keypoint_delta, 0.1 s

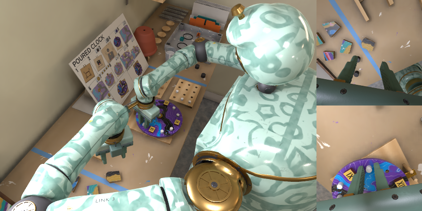R 11 809 614, 0 100 0, -73 0 68, 21. L -81 710 399, -1 100 1, 92 1 39, 50. Base. Camera 867, 6 75 66, 100 -9 0

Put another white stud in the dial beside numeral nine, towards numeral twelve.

R500500500504500497497500504 L500500500 B500500500
